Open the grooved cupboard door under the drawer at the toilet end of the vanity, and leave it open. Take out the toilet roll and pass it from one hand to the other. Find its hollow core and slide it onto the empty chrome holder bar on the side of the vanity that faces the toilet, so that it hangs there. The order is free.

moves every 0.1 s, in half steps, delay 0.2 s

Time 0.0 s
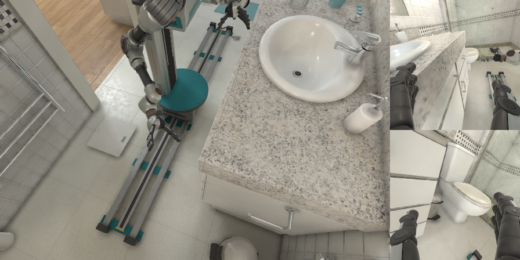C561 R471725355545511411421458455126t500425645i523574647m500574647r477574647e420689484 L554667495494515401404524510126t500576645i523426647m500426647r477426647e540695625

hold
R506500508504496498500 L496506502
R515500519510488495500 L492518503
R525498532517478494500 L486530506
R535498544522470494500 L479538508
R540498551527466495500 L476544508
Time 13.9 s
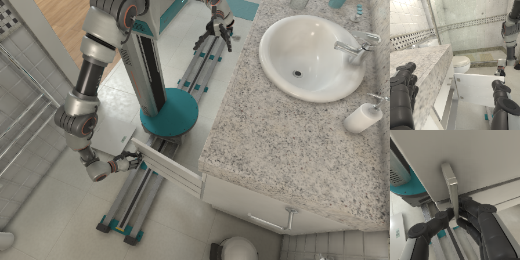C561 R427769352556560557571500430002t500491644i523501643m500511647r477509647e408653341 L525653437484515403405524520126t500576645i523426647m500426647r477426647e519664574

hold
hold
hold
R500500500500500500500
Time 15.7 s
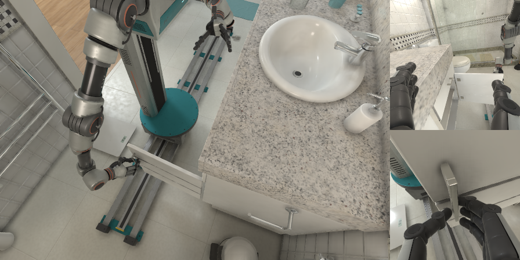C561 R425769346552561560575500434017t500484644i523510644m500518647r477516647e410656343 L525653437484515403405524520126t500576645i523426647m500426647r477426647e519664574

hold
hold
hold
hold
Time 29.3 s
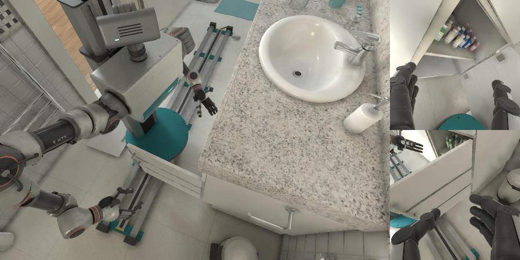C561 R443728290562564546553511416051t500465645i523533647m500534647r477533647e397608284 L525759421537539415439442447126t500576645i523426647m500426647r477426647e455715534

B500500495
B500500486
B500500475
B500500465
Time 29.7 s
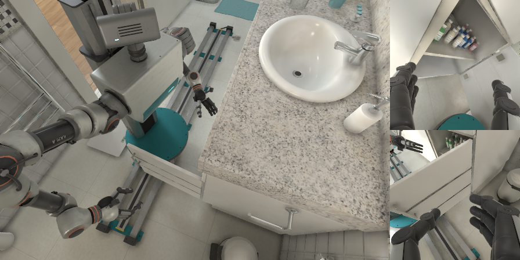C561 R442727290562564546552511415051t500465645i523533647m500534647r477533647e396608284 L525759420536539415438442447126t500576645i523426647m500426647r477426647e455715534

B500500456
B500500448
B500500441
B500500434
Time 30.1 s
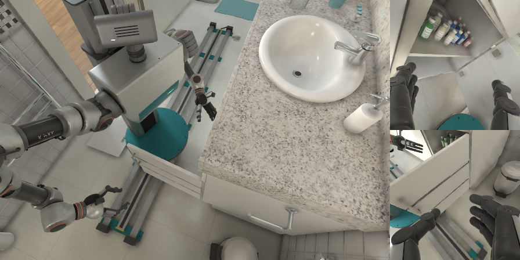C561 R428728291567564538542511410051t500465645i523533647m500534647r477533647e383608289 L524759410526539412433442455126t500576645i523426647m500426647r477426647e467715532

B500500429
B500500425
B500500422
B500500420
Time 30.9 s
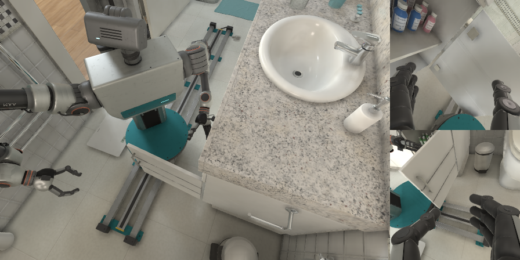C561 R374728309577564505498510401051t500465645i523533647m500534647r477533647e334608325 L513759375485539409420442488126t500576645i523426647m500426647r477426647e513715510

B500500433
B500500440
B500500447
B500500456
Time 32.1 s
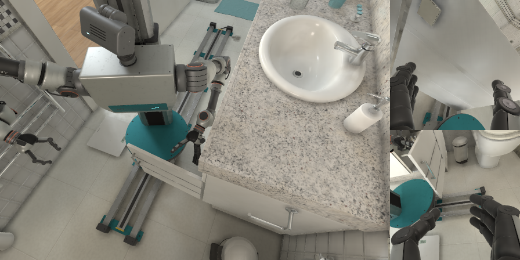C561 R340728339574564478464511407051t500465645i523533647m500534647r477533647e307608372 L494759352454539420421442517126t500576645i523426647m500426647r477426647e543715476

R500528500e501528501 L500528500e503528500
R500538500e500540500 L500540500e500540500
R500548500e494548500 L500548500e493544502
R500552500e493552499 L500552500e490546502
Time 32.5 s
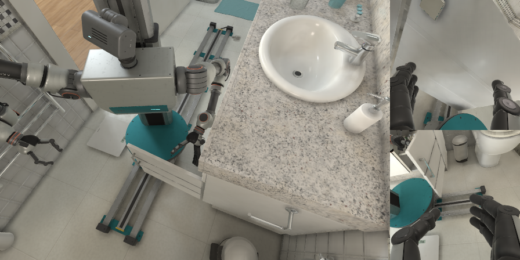C561 R340731339574564478464511407051t500465645i523533647m500534647r477533647e307612372 L494762352454539420421442517126t500576645i523426647m500426647r477426647e543719475

R500546500e497546500 L500546500e496544502
R500540500e501540501 L500540500e500540500
R500538500e500540500 L501540501e503540500
R500540500e501540499 L500540500e501540501
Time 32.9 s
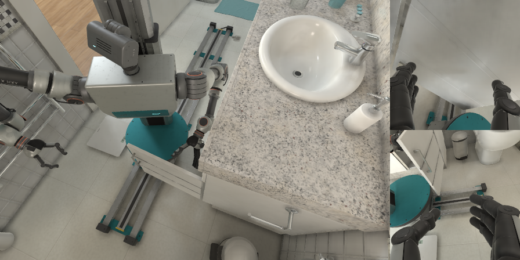C561 R340743339574564478464511407051t500465645i523533647m500534647r477533647e306622372 L494774352454539420421442517126t500576645i523426647m500426647r477426647e541728476

R500540500e501540499 L500540500e500540500
R500538500e501538501 L500538500e501540499
R500540500e501540501 L500540500e503540500
R500542500e500542500 L500542500e500542500
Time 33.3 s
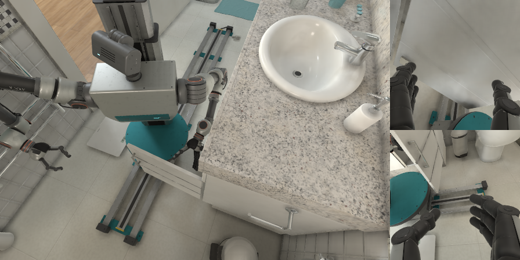C561 R340751339574564478464511407051t500465645i523533647m500534647r477533647e306631372 L494783352454539420421442517126t500576645i523426647m500426647r477426647e541737476

R500542500e500542500 L500544500e500542500
R500538500e503538500 L500538500e503540500
R500528500e510528501 L500526500e511534500
R500514500e508514500 L500514500e510518498
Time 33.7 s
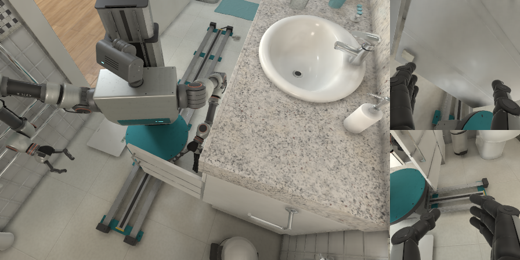C561 R340760339574564478464511407051t500465645i523533647m500534647r477533647e306640372 L494792352454539420421442517126t500576645i523426647m500426647r477426647e541746476

L500504500
hold
R500502500
hold
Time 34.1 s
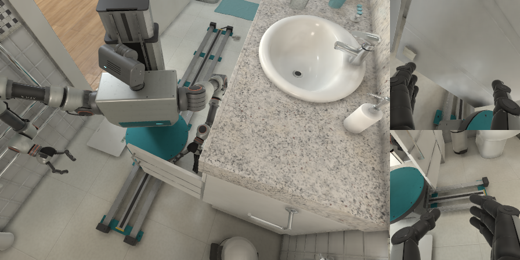C561 R340763339574564478464511407051t500465645i523533647m500534647r477533647e307644372 L494794352454539420421442517126t500576645i523426647m500426647r477426647e543751475

Lt500499500i500501500m500501500r500501500
L513508498500496494500t500495500i500505500m500505500r500505500
L527518495501488487500
L538526492504482479500t500495500i500505500m500505500r500505500e451512514
L548532490505480474500t500499500i500501500m500501500r500501500e402524523
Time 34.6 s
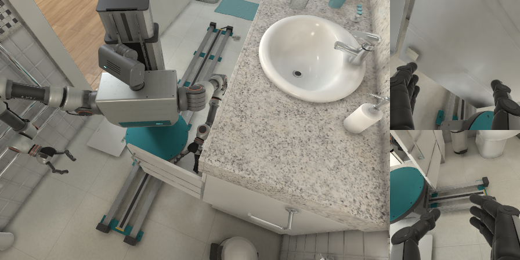C561 R340763339574564478464511407051t500465645i523533647m500534647r477533647e307644372 L496796351457540419419444515126t500573645i523429647m500429647r477429647e543751476

L555538488508478471500t500491502i500505501m500505501r500505501e378532519
L556540490510478471500t500499500i500501500m500501500r500501500e374536505
L558540488512476473500t500493502i500504501m500504501r500504501
L559540487513476474500t500503498i500499499m500499499r500499499
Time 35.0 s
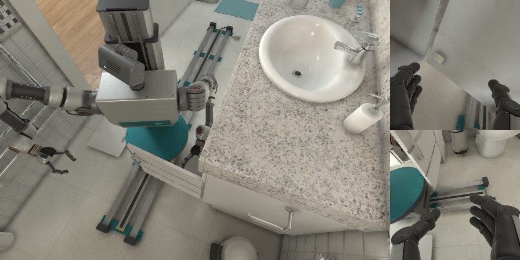C561 R340763339574564478464511407051t500465645i523533647m500534647r477533647e307644372 L507803349479549416408461500116t500567646i523434647m500434647r477434647e526755479

L562544484511476474500t500502498
L566546482505474474500t500503498
L563542480498474476500
L556538476488476478500t500501500
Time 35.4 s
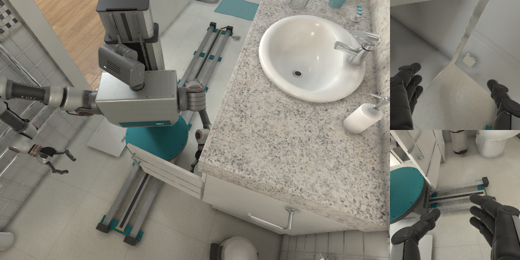C561 R340763339574564478464511407051t500465645i523533647m500534647r477533647e307644372 L521812345504557418404480481116t500568645i523434647m500434647r477434647e504764475

L552534474481476479500
L547530476478476479500
L550526476479478478500
L556524473479478478500
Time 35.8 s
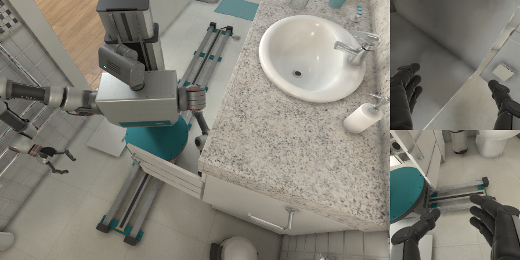C561 R340763339574564478464511407051t500465645i523533647m500534647r477533647e307644372 L533820340528546416407492465118t500569645i523433646m500433646r477433646e496770468

L566520471482480481500
L576512472487482485500e521536454
L581506472493484490500e528534455
L583502473494486495500e527530457
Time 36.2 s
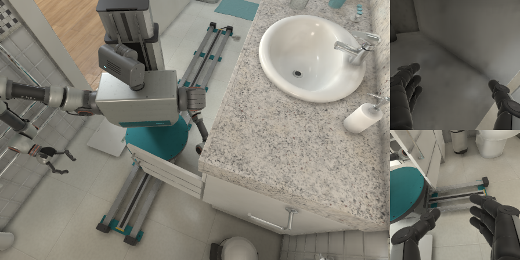C561 R340763339574564478464511407051t500465645i523533647m500534647r477533647e307644372 L547825334546529416412500452118t500569645i523433646m500433646r477433646e497777459

L573500478496490496500e520524461
L560498483497492497500e516518468
L538498489
hold
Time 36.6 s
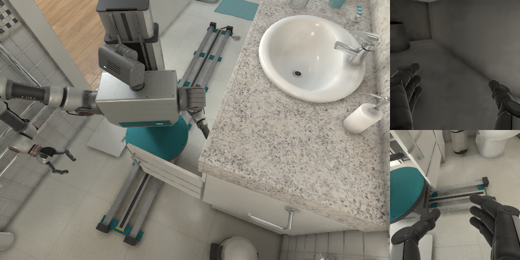C561 R340763339574564478464511407051t500465645i523533647m500534647r477533647e307644372 L564825329554523419417501445118t500569645i523433646m500433646r477433646e503783451

L503500500
hold
L501500499
L514500494500496500500
L534500488503494500500
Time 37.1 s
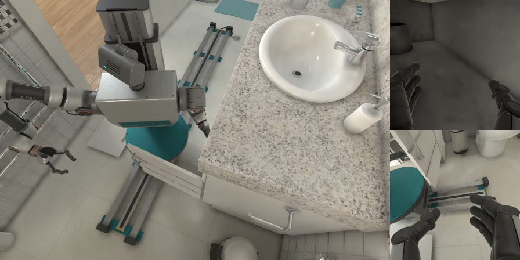C561 R340763339574564478464511407051t500465645i523533647m500534647r477533647e307644372 L567825328555523420417501444118t500569645i523433646m500433646r477433646e505785448

L552502483504492501500
L567502481504490501500
L573502484504488501500
L576500489503486503500
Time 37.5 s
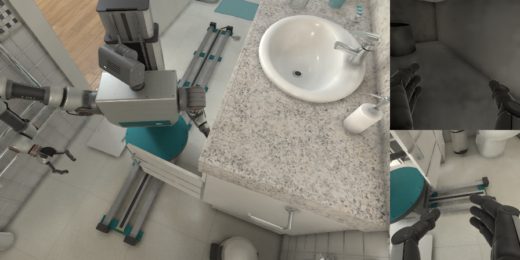C561 R340763339574564478464511407051t500465645i523533647m500534647r477533647e307644372 L572825326557524422419502441118t500569645i523433646m500433646r477433646e505787443

L576500498501484501500
L577500506501482501500
L575500516501480501500
L574500520499480501500
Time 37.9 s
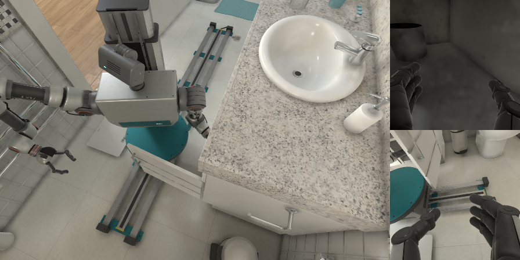C561 R340763339574564478464511407051t500465645i523533647m500534647r477533647e307644372 L591825324565526429426502433118t500569645i523433646m500433646r477433646e506792432

L574498520499480501500
L573498522500480500500
L563500521500482500500
L551500515500486500500
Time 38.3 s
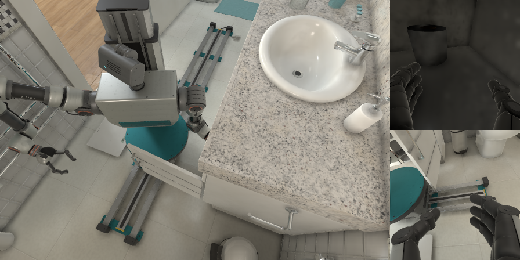C561 R340763339574564478464511407051t500465645i523533647m500534647r477533647e307644372 L608825328574527438436500423118t500569645i523433646m500433646r477433646e507794422

L531500510500490500500
hold
L500500500
hold
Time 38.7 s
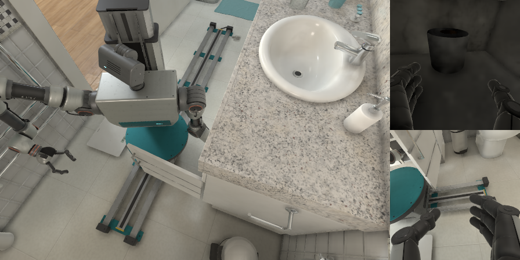C561 R340763339574564478464511407051t500465645i523533647m500534647r477533647e307644372 L619825331580527446444500417118t500569645i523433646m500433646r477433646e509795415

hold
L515498492500496500500t500502500i500497500m500497500r500497500
L536498485499492499500
L552498477499490499500
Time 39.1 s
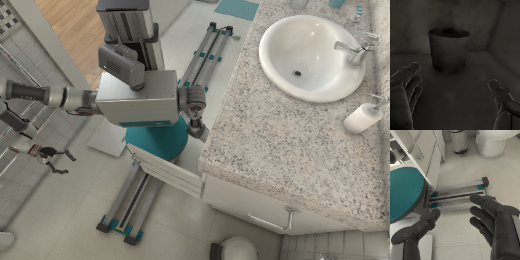C561 R340763339574564478464511407051t500465645i523533647m500534647r477533647e307644372 L619825331580527446444500417118t500569645i523433646m500433646r477433646e508795414

L557498474500488500500
L556498473500490500500
L552500474500492500500
L549498477499494499500
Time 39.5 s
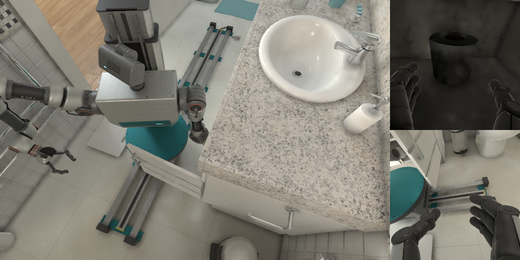C561 R340763339574564478464511407051t500465645i523533647m500534647r477533647e307644372 L629825327584526452450500413123t500571645i523430646m500430646r477430646e513796403

L546498477499496499500
L543500477500496500500
L539498479
L526498486500498500500
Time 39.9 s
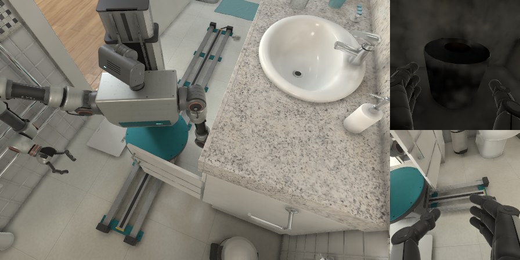C561 R340763339574564478464511407051t500465645i523533647m500534647r477533647e307644372 L640824322586524455454499411123t500571645i523430646m500430646r477430646e523794395

hold
hold
Lt500498500i500502500m500502500r500502500
Lt500492500i500508500m500508500r500508500
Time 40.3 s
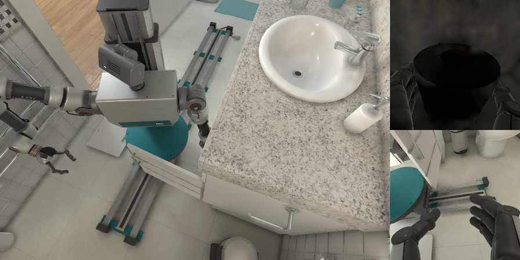C561 R340763339574564478464511407051t500465645i523533647m500534647r477533647e307644372 L646824319587524457456500410123t500571645i523430646m500430646r477430646e529792391

Lt500487500i500513500m500513500r500513500
Li500512500m500512500r500512500
Lt500492500i500512500m500512500r500512500
Lt500498500i500499500m500506500r500506500
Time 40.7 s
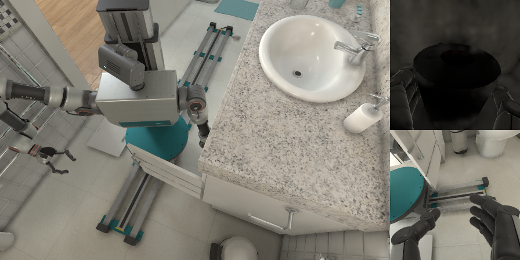C561 R340763339574564478464511407051t500465645i523533647m500534647r477533647e307644372 L646824319587524457456500410104t500562645i523440646m500440646r477440646e528792391

Lt500504501i500501501m500501501r500501501
Lt500498502i500502501m500501501r500500501
Lt500493503i500506501m500502501r500502501
Lt500491502
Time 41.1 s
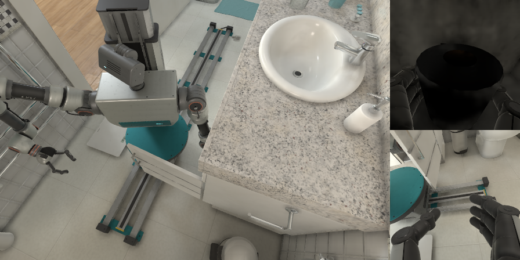C561 R340763339574564478464511407051t500465645i523533647m500534647r477533647e307644372 L646824319587524457456500410102t500563645i523443647m500444647r477444647e528792391

Lt500489501i500508500m500506500r500506500
Lt500491500m500507500
Li500508500r500507500
hold
Lt500494501
hold
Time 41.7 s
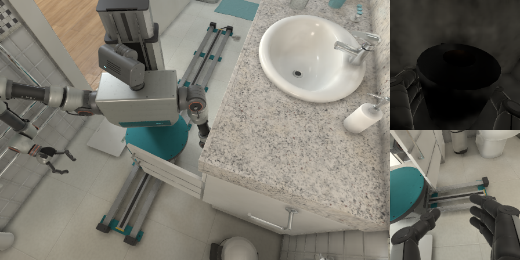C561 R340763339574564478464511407051t500465645i523533647m500534647r477533647e307644372 L646824319587524457456500410094t500558645i523446647m500446647r477446647e528792391

hold
L490498505500502497500t500491500i500509500m500507500r500507500
L475494512498502496500
L465492519498504496500
L461492521498504496500
L448496526497506497500
